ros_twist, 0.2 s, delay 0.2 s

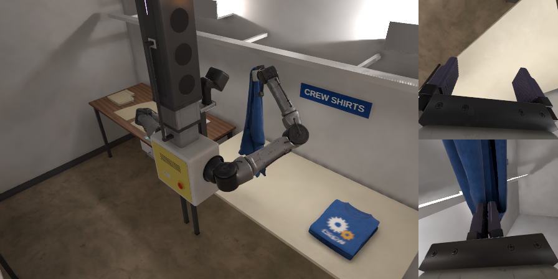R 556 32 885, 47 81 -35, -87 50 0, 5. L 369 381 340, 1 0 -100, 77 64 0, 94. Base. Camera -673 -966 1529, 54 63 -55, 73 -68 -7

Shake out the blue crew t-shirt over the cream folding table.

right_twist: {linear: {x: -0.027, y: -0.042, z: -0.195}, angular: {x: 0.00, y: 0.00, z: 0.00}}
right_gripper: {position: 0.000}
left_twist: {linear: {x: 0.000, y: 0.000, z: 0.000}, angular: {x: 0.00, y: 0.00, z: 0.00}}
left_gripper: {position: 0.094}
cmd_vel: {linear: {x: 0.000, y: 0.000}, angular: {z: 0.00}}
